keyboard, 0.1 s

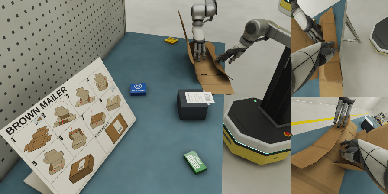R 321 669 1257, -3 99 13, 4 13 -99, 36, tips 26 88 116, 34 136 121, 2 145 128, -22 136 123. L 467 637 1007, 0 93 -37, 43 -33 -84, 40, tips 30 -105 101, 29 -155 105, 8 -166 109, -17 -159 100. Base. Camera 1540, 0 63 77, 100 0 0

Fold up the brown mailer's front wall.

R> w2 q1 x15 middle 2 0 0 L> d2 w3 q1 x1
